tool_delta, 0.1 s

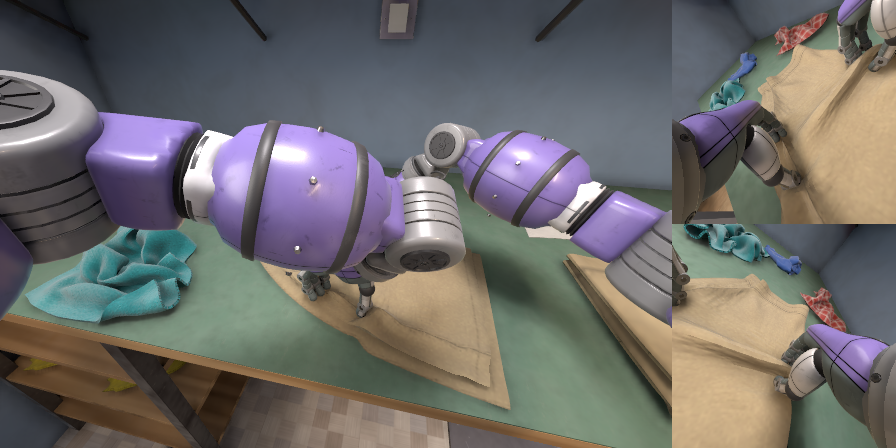R 88 337 466, -1 100 1, -86 -1 50, 14, tips 18 37 121, 21 65 124, 5 67 124, -13 65 122. L 9 337 281, 0 100 1, 76 0 -64, 59, tips 15 -9 124, 21 -83 125, 4 -82 125, -13 -83 121. Base. Head -8 35. Camera 354, 0 57 82, 100 0 0

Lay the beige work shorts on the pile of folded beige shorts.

R499498507501500500519t498484503i500509501m499508501r501508500 L500500505499499500474t502474497i500514499m500506500r500505500 B500500500
